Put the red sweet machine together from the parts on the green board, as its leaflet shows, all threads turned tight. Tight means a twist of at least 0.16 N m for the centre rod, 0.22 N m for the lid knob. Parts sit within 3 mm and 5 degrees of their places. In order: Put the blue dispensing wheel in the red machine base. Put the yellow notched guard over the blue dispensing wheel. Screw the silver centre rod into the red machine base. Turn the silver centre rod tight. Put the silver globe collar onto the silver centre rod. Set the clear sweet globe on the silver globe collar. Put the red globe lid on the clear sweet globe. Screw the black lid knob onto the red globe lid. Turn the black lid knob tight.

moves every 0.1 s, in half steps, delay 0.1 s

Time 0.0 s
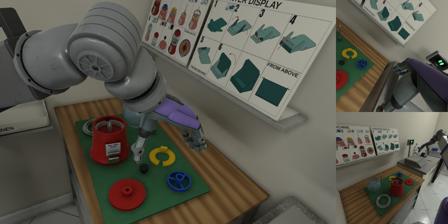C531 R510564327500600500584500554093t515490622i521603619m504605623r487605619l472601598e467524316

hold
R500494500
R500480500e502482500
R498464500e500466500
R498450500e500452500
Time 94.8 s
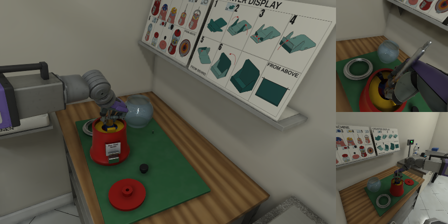C531 R461615420476597510559506580022t515528622i524565623m507565623r491531579l482532570e441564373

Ri500497500
Ri500497500
Ri500497499
Ri500496499
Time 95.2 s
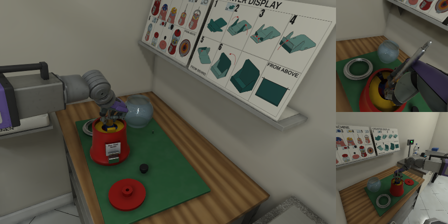C531 R461615420476597510559506580021t515528622i524562623m507565623r491531579l482532570e441565373

Rt500507498i499498499m499495498r500500499
Rt502519494i498492498m499489496r500499496l501500497
Rt502520493m499489496l502499496
R500498498500506500500t502520493i498490498m499488496r500499496
R500498496500534500500t502521492i498489497m499488495r500499496l502499496
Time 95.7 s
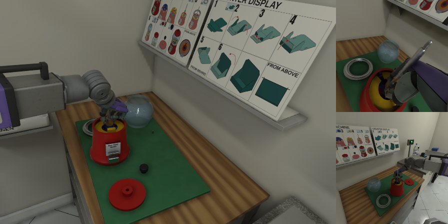C531 R461615420476597511559506580017t516531621i523561622m506564623r491531576l483531567e441565373

R500500496500566500500t502522492m500487495r500499496l501499496
R498500494500592500500t502523490i498488496m500487494r500499496l501499496
R498500494500604500500t502526489i498486496m500485494r500499496l501499496
R498498496500588498500t503529486i498484495m499483492r500499496
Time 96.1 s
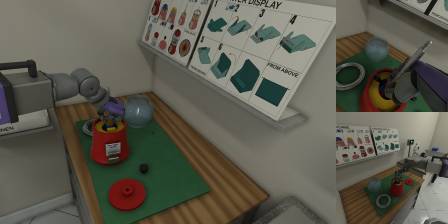C531 R461615420483596521590507543016t516531621i523561622m506564623r491529572l484530562e428564376

R498498496500568498500t503530486m499482492r500499496l500500498
R498500496500554498500r500499496
R500500496500550498500r500500496l500501499
R498498496498548500500
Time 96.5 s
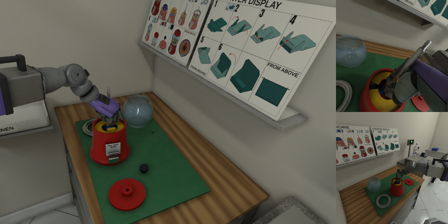C531 R461615420495596526600506497015t515531621i525560622m507563623r492528568l483530559e421565384

R498500496498548500500t504531485r500500496l500501499
R500500496500550500500
R498500496500550500500
R498500496498550500500
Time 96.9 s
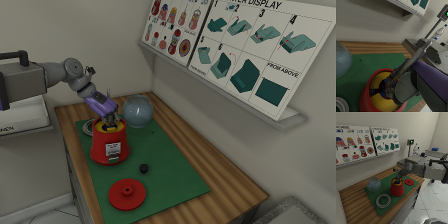C531 R461615420504596526593506463015t512531621i525559622m507564623r492528565l483531557e419565393

R498500494498550500500
R498500494500550500500t509530485m498480490r500501498l501500500
R498500494500550500500
R498500494498550500500t512531485
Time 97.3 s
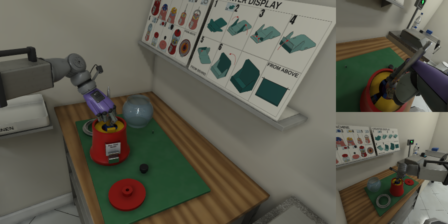C531 R461615420513596524575506434015t510531621i525558622m509565624r492529565l483531556e420565403

R496500494498550500500
R496502496498550500500t514531485m496479490
R498502496498548502500t516531485
R498500496498532502500
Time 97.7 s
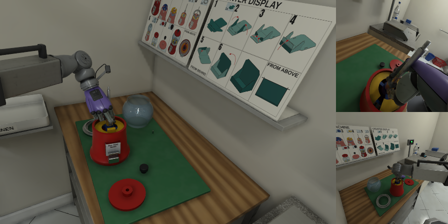C531 R461615420521596517549505413015t507532620i525558622m509564623r492529564l483531556e423565412

Rt519531485i495485495m496479490
hold
Rt520532484
hold
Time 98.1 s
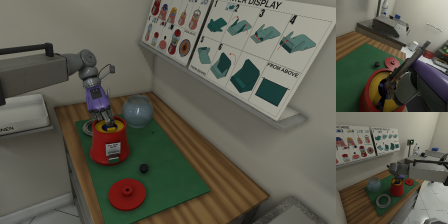C531 R461615420522596515540505409014t507531620i524559622m507563623r492529564l483531556e424565414

Rt512517495i498492498m499490496r500500499
Rt499500500i501500500m501500500r500500501
Rt500499500i500501500m501501500r499500500
R500502498r500500499
Rt501500500i499501500m500501500r500500499
Rt501500500i500501500m500502500
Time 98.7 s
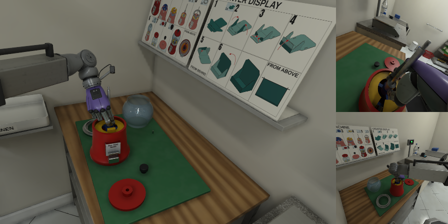C531 R461615419522597515540505408019t506529621i524561623m508565623r492529565l483531556e424565414

Rt502496500i500505501m499505500r500500501l500500501
Rt506493500i500512500m499507499r500500503l499500505
Rt508490501i499514500m499509500r499502509l500499507
Rt506493501i499510500m500507500l499501507
Rt503497501i499504499m500504500r499501506l500501504
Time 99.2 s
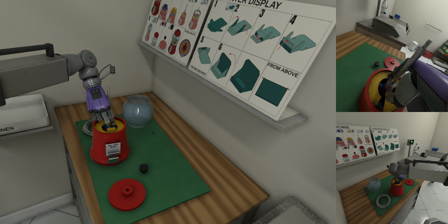C531 R461615420521597515540505408037t512521621i524573624m507572623r492530571l483530562e424565414

Rr500501505l500502507
Rt501501500m500503500
Rl500501502
R496494496m500504500l500501502
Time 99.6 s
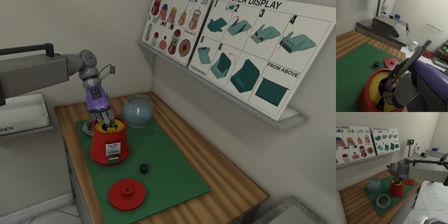C531 R461615420521597515540505408040t514520622i523575623m507574622r491531577l482532568e424565414

R490488493m499504501
R481478489m499504501l500500503
R471468484l500500501
R467464482m500499500l500500501
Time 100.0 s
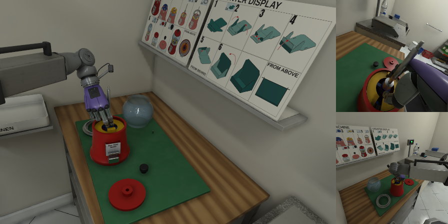C531 R458612418521597515540505408042t515520622i523575623m506578623r492531578l482532570e421562412

R467466482m501497500
R475474488
R488486495
hold
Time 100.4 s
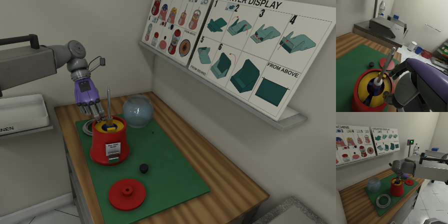C531 R452607416522596515540505409040t515520622i523575623m507575623r492531578l482532570e416558410

R502498498
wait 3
Rt500499500i500501500
Rt500493502i499508500m499491496
Rt500483502i496518499m498476487
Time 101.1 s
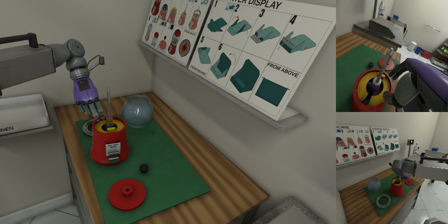C531 R452606416521597515540505408041t515520622i523576623m507575623r492531578l482532570e417557410

Rt501475501i494524497m499470477
Rt501477499i495520496m501472470
Ri496511496m501485481
Rm501494491
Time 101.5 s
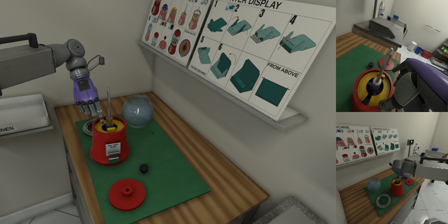C531 R452606416521597515540505408062t515494623i518601620m506540596r492531578l482532570e417557410

Rm500498494
hold
hold
hold
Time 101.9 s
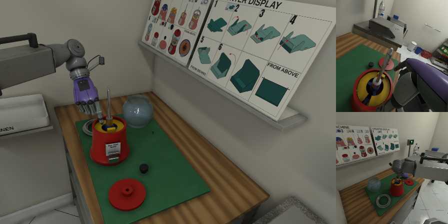C531 R452606416521597515540505408065t515490622i516603618m506537588r492531578l482532570e417557410

hold
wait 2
R485498513502496500500t500502500i499490502
R468498532502490504500t500506500i499481495
R455498557502472508500t500509500i500480489
